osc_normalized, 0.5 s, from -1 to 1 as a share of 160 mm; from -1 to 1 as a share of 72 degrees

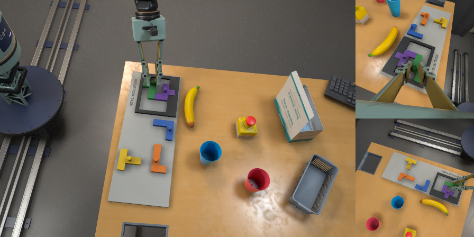R 831 -224 51, 13 -57 -81, -97 -23 0, 26. Camera 892 -927 1057, 4 47 -88, 100 6 8

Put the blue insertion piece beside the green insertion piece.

[0.006, -0.019, 0.134, -0.002, -0.001, -0.007, 0.50]
